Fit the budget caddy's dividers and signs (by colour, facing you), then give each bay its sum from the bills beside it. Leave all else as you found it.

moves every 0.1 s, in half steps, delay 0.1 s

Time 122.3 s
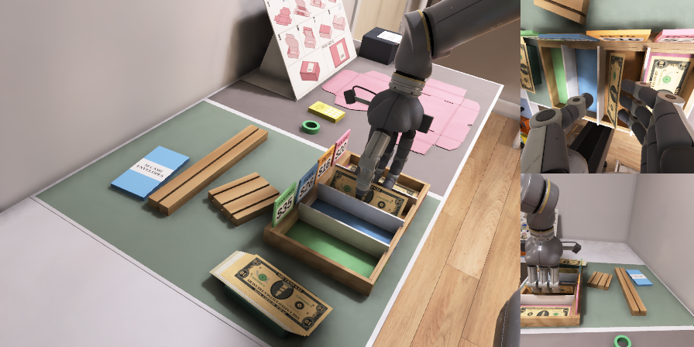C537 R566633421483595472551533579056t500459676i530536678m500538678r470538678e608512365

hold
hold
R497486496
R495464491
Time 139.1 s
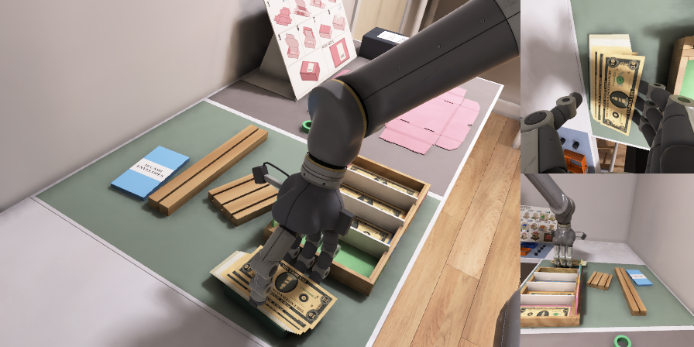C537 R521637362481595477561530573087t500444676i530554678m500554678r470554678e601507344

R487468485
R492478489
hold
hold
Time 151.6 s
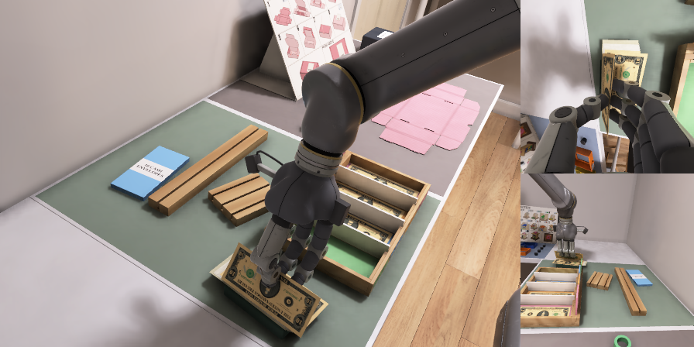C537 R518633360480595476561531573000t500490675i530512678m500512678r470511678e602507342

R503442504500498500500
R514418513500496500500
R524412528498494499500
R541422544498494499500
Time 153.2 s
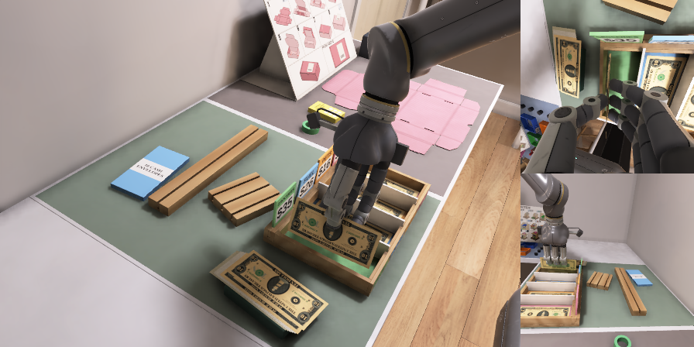C537 R544631388482594472551533579000t500489675i530511678m500512678r470511678e606507347

R499506497
hold
hold
hold
Rt500491501i500506500m500505500r500506500
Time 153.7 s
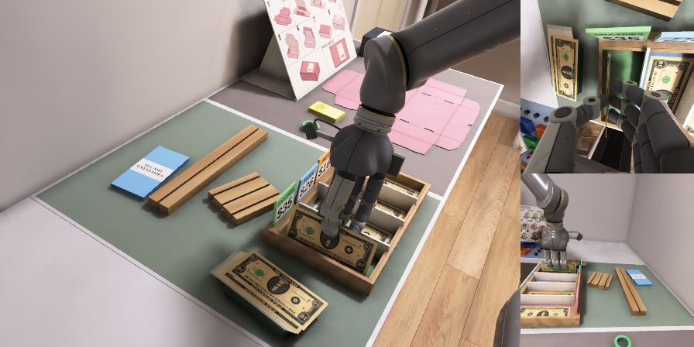C537 R544633388482595473552533579000t500489675i530511678m500512678r470511678e606507347

Rt500480501i500514500m500515500r500514500
Rt500468501i500522500m500524500r500517500
Rt500470500i500519500m500521500r500525500
Rt500480500i500521500m500520500r500521500
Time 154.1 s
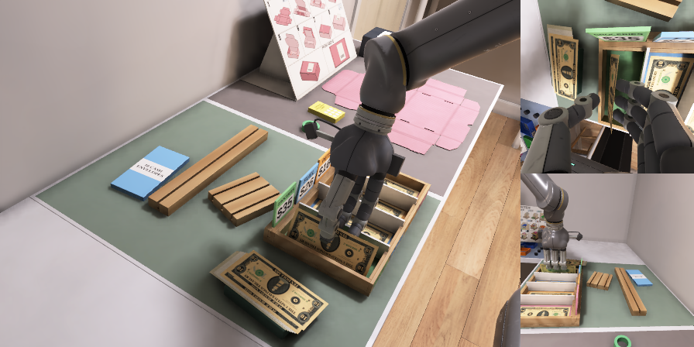C537 R544633388482595473552533579043t500465676i530529678m500531678r470527678e606507347

hold
Ri500509500m500507501
Rt500499500
R500494500
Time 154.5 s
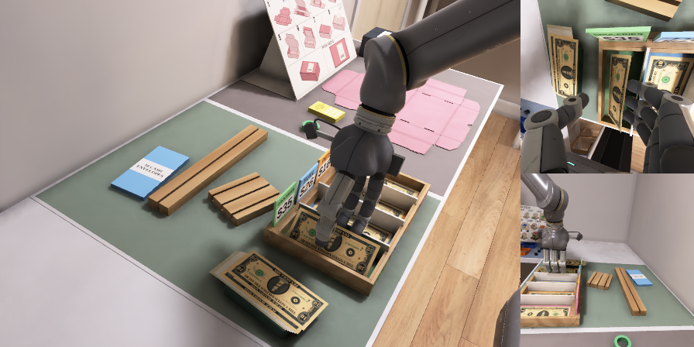C537 R544633388482595473552533579064t500455676i530542678m500543678r470542678e606507347

R497474496
R488460488
R463474462499504502500
R441496438496508503500
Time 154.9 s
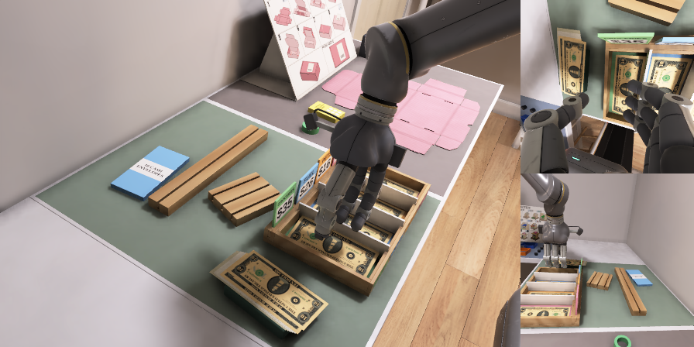C537 R540627384481594473553533578064t500455676i530542678m500543678r470542678e609506343

R431510428495508502500
R429516427494508504500
R427520426496510505500
R432524429496510505500
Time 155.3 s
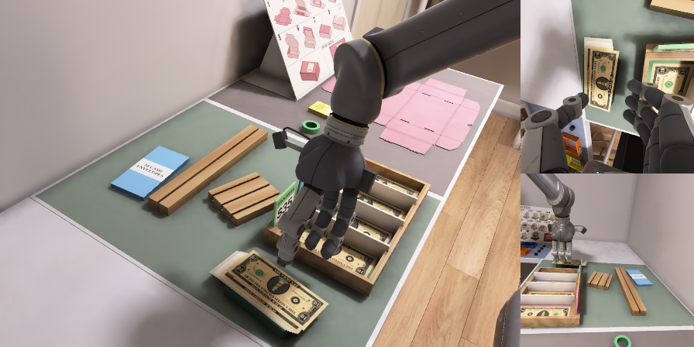C537 R524630368478593471557537573064t500455676i530542678m500543678r470542678e604506343

R448526443
R465526463498504504500
R482516482
hold
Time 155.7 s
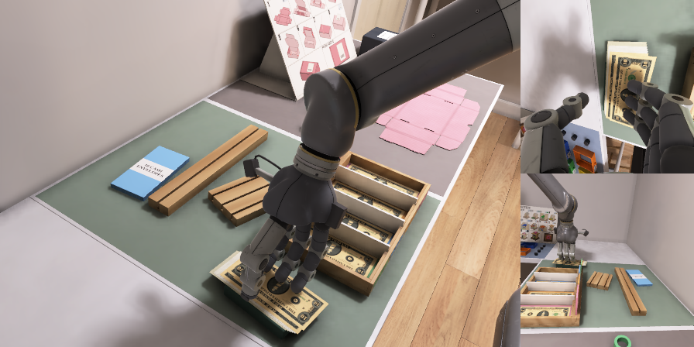C537 R516635359476592470559539571064t500455676i530542678m500543678r470542678e599508344

hold
hold
hold
R498506499
R498510499
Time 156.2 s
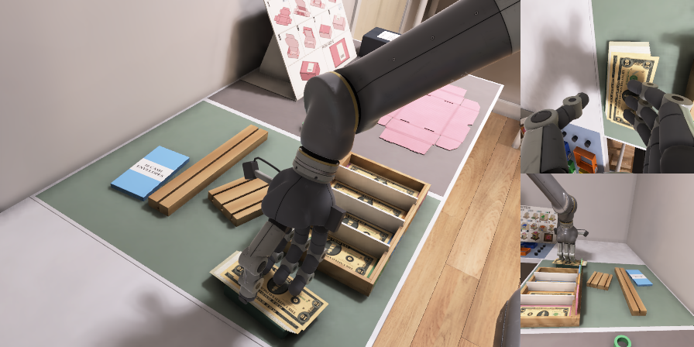C537 R516635359475592470559539571064t500455676i530542678m500543678r470542678e599508344

R498508499
R502502501
R509500509
R514500516
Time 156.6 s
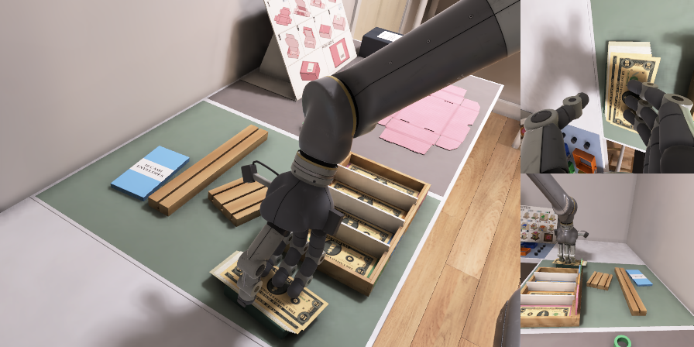C537 R516637359475592470559539571064t500455676i530542678m500542678r470542678e599508344

R511494514m500501499
R505490507
R501492503
hold
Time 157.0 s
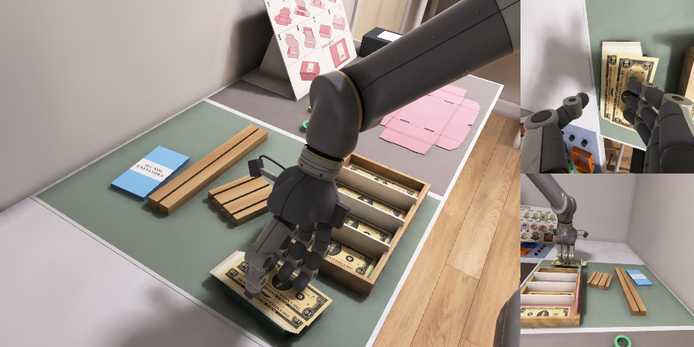C537 R518635361475592470559539571064t500455676i530542678m500543678r470542678e600508344

R500500500
hold
R502500501t500496500i500505500m500504501r500505500
R506496505502500496500t500488500i500512500m500512501r500512500
R512492512505500494500
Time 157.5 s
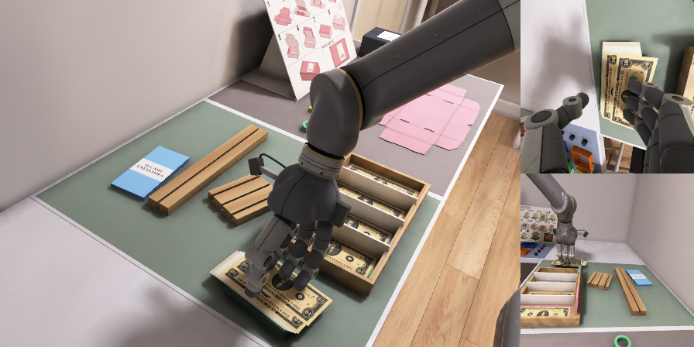C537 R518635361475592470559539571067t500454676i530544678m500545678r470544678e600507344

R514498516507500495500m500508500
R514506516507500495500
R511518514506500496500
R510528512504500497500i500501500r500501500
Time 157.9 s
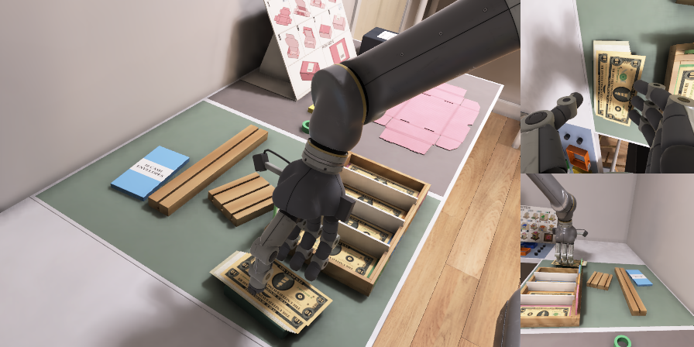C537 R521636365479595475561533573087t500444676i530554678m500554678r470554678e601507343

R505532507
R499528502501500498500
R494516490
R488506483
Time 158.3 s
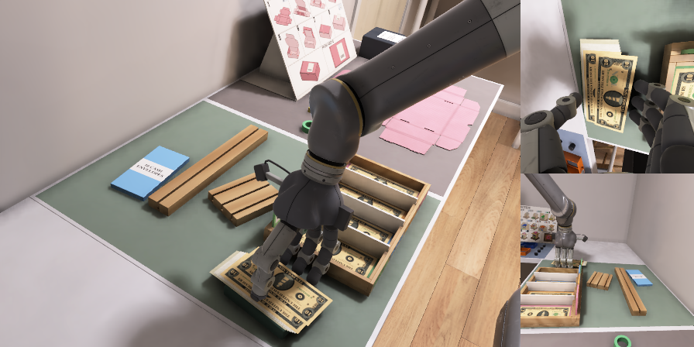C537 R522642366481595476561531573087t500444676i530554678m500554678r470554678e597509346

R490494488
R495484496
R497476496
R495472493
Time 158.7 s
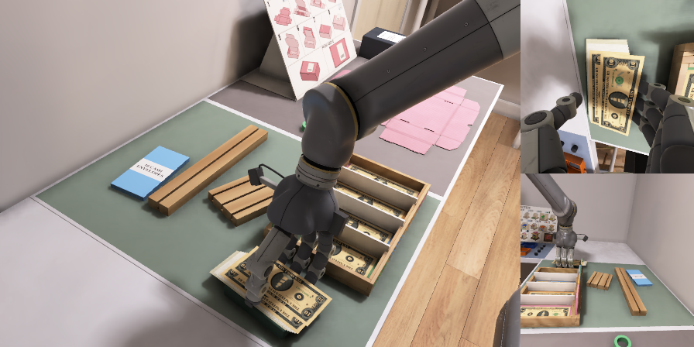C537 R520640364481595476561531573088t500444676i530554678m500555678r470554678e598508344

R487468485
R486468482
R490480488
hold
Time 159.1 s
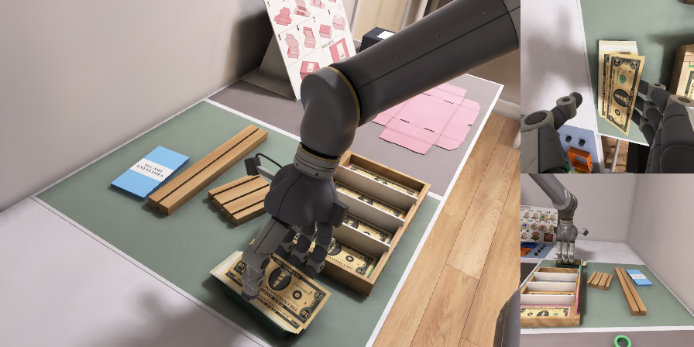C537 R518633361481595476561531573088t500444676i530554678m500554678r470554678e601507341

hold
hold
Rt500511500i500488500m500490500r500488500
Rt500518501i500489501m500488500r500490501
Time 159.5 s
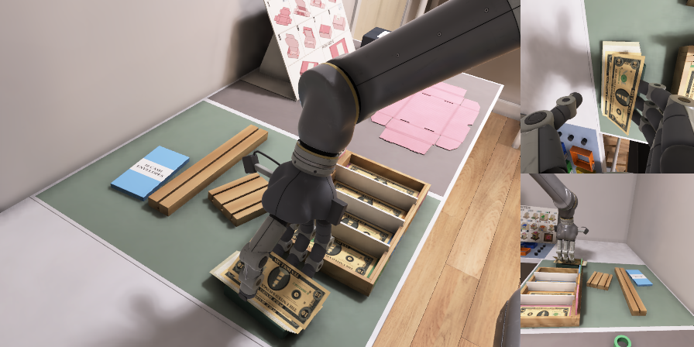C537 R518633361481595476561531573085t500445676i530553678m500553678r470553678e601507342

Rt500517502i500493503m500489501r500493503
Rt500516502i500494503m500490501r500494503
Rt500516500i500492502m500490501r500493502
Rt500517499i500489500m500489500r500490500
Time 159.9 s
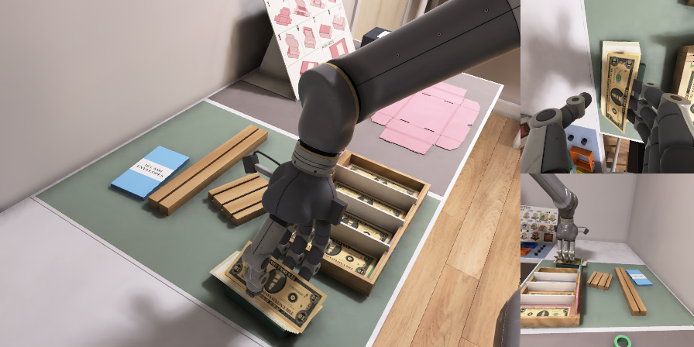C537 R518633361481595476561531573052t500464678i530542681m500540679r470543681e601507342

Rt500518498i500488500m500489500r500489500
Rt500517498i500489500m500489500r500489500
Rt500517497i500489499m500489499r500490499
Rt500513498i500489499m500489499r500489499
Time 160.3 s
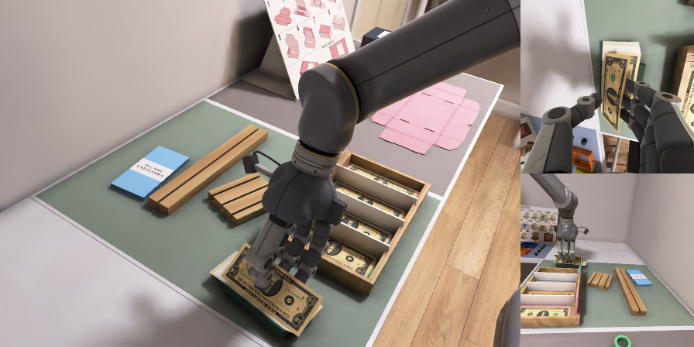C537 R518633361481595476561531573020t500483676i530529681m500527679r470530681e601507342

Ri500489498m500489498r500489499
Rt500504499i500489499m500489498r500490499
Ri500489499m500489498r500490499
Ri500491499m500489498r500490499
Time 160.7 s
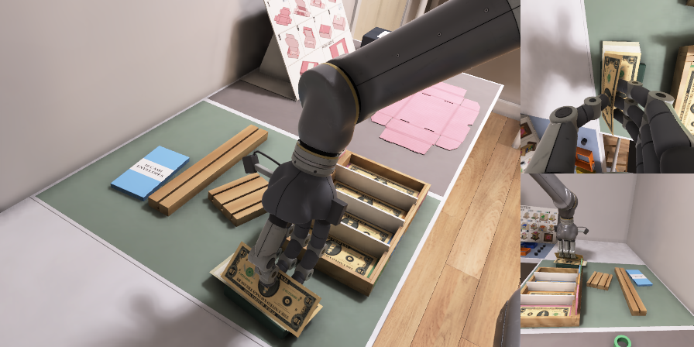C537 R518633361481595476561531573000t500491674i530517679m500514677r470519679e601507342

Rm500492498r500492499
R500492500i500497499
R502468501
R505440504500498500500
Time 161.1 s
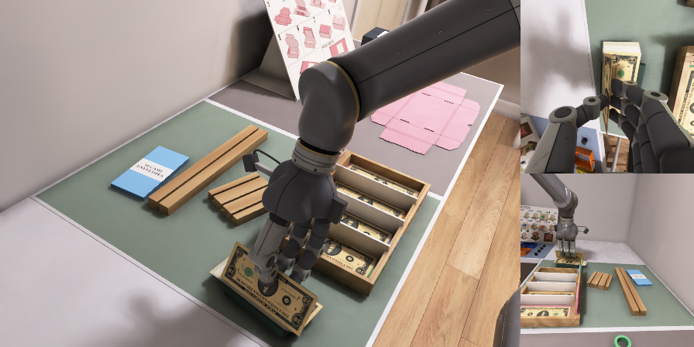C537 R518630361481595476561531573000t500490674i530511678m500512678r470511679e603507340

R514420513500496500500
R524412528500494500500
R541422544500494500500
R555440560498494499500
